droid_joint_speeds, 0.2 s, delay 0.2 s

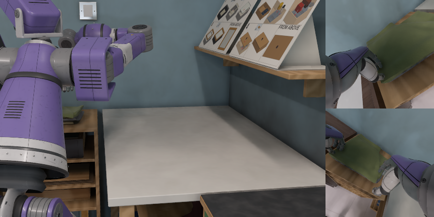R joints 138 24 -93 117 -104 79 -97, 453 37 169, -15 2 -99, 96 24 -14, 55, tips 15 12 124, 21 82 125, 4 81 125, -12 82 122. L joints -21 107 36 131 48 -55 79, 467 277 54, -1 -4 -100, -99 -12 2, 19, tips 15 -31 124, 21 -65 125, 4 -64 125, -13 -60 122. Torso joints 344. Base. Camera -1175 -477 463, 97 6 -22, 6 -100 1

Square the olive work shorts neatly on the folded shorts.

[0.00, 0.00, 0.00, 0.00, 0.00, 0.00, 0.00, 0.43, 0.000, 0.000, 0.000, 0.000, 0.000, 0.000, 0.000, 0.000, 0.000, 0.000, 0.000, 0.000, 0.12, -0.03, 0.01, 0.03, 0.14, -0.06, -0.10, 0.79, 0.000, 0.000, 0.000, 0.000, 0.000, 0.000, 0.000, 0.000, 0.000, 0.000, 0.000, 0.000, 0.000, 0.000, 0.000, 0.00]
